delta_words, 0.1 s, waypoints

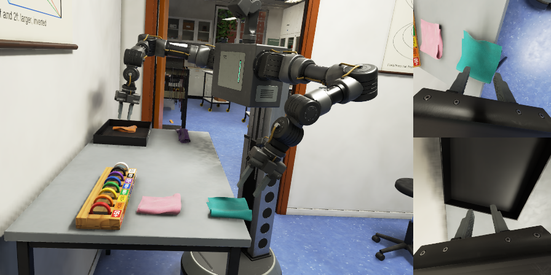R -375 333 1590, -12 99 -7, 87 14 48, 35. L 163 389 945, -45 89 -3, 89 45 8, 50. Base. Camera 464, 2 25 97, 100 -9 0

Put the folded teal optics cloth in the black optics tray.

R right 0 L right 29 down 12 away 2 tipnear 1 tipleft 17 B500500500
